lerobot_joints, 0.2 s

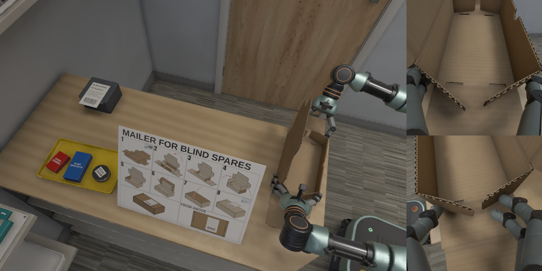R joints 51 2 44 44 -92 6, 673 -102 34, 6 68 -73, 100 -9 0, 76, tips 0 -56 144, 12 43 146, -12 31 146. L joints 53 9 34 61 -91 -5, 668 137 35, 6 -82 -56, -100 -7 -1, 126, tips 0 82 142, 12 -72 146, -12 -70 146. Torso joints 653. Base. Camera 806 591 905, 22 -49 -84, -90 -43 1
{"right_j1.pos": 51.3, "right_j2.pos": 2.3, "right_j3.pos": 44.3, "right_j4.pos": 44.4, "right_j5.pos": -91.5, "right_j6.pos": 6.4, "right_grip.pos": 60, "right_thumb_x.pos": 0.0, "right_thumb_y.pos": -55.9, "right_thumb_z.pos": 144.3, "right_index_x.pos": 11.5, "right_index_y.pos": 43.3, "right_index_z.pos": 146.4, "right_middle_x.pos": -11.5, "right_middle_y.pos": 31.4, "right_middle_z.pos": 145.6, "left_j1.pos": 52.9, "left_j2.pos": 8.9, "left_j3.pos": 33.7, "left_j4.pos": 61.0, "left_j5.pos": -91.0, "left_j6.pos": -5.0, "left_grip.pos": 100, "left_thumb_x.pos": 0.0, "left_thumb_y.pos": 81.5, "left_thumb_z.pos": 141.9, "left_index_x.pos": 11.5, "left_index_y.pos": -72.0, "left_index_z.pos": 146.3, "left_middle_x.pos": -11.5, "left_middle_y.pos": -70.2, "left_middle_z.pos": 145.7, "t1.pos": 652.6, "forward.pos": 0.0, "left.pos": 0.0, "turn_left.pos": 0.0}

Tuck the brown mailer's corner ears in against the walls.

{"right_j1.pos": 50.8, "right_j2.pos": -1.5, "right_j3.pos": 43.3, "right_j4.pos": 44.5, "right_j5.pos": -87.8, "right_j6.pos": 7.5, "right_grip.pos": 47, "right_thumb_x.pos": 0.0, "right_thumb_y.pos": -37.0, "right_thumb_z.pos": 145.4, "right_index_x.pos": 11.5, "right_index_y.pos": 29.0, "right_index_z.pos": 145.5, "right_middle_x.pos": -11.5, "right_middle_y.pos": 28.1, "right_middle_z.pos": 145.7, "left_j1.pos": 52.8, "left_j2.pos": 7.4, "left_j3.pos": 33.6, "left_j4.pos": 60.8, "left_j5.pos": -90.5, "left_j6.pos": -5.4, "left_grip.pos": 98, "left_thumb_x.pos": 0.0, "left_thumb_y.pos": 52.4, "left_thumb_z.pos": 151.5, "left_index_x.pos": 11.5, "left_index_y.pos": -59.7, "left_index_z.pos": 150.3, "left_middle_x.pos": -11.5, "left_middle_y.pos": -46.5, "left_middle_z.pos": 150.4, "t1.pos": 652.3, "forward.pos": 0.0, "left.pos": 0.0, "turn_left.pos": 0.0}
